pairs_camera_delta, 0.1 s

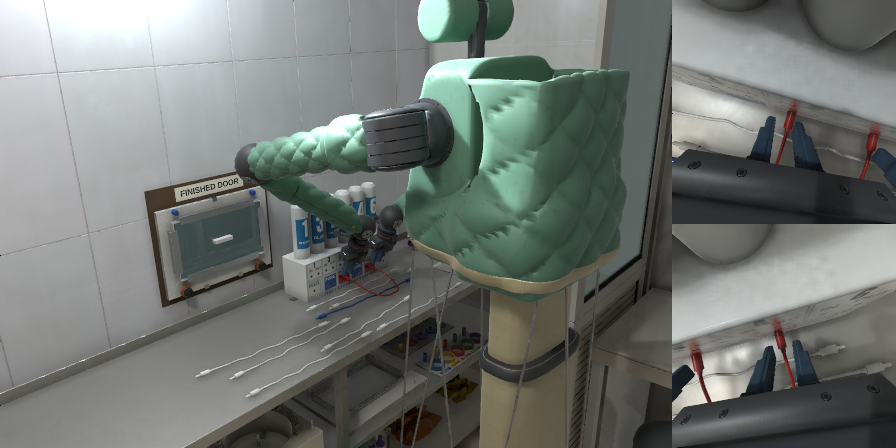R 155 137 2137, -23 78 59, 76 -24 61, 24. L 41 174 2041, -26 79 56, 68 -26 69, 24. Base. Camera 880, -4 -95 -31

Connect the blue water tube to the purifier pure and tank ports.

R: position x=+11 y=-5 z=-3 rotation rx=+0.3 ry=+8.5 rz=+2.9 | L: position x=-9 y=+1 z=-19 rotation rx=-0.4 ry=-7.1 rz=-2.3 | base forward=+0 left=+0 turn_left=+0.0
